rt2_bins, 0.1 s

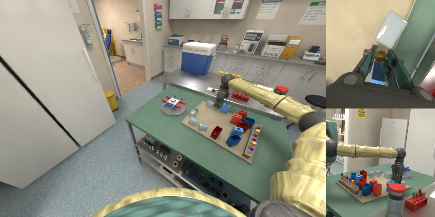R 766 -630 58, 0 -1 -100, 59 -80 1, 28. Base. Head -12 40. Camera 134 -19 637, 75 -15 -64, -20 -98 0

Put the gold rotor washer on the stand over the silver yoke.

0 129 132 143 129 129 126 202 128 128 128 128 128
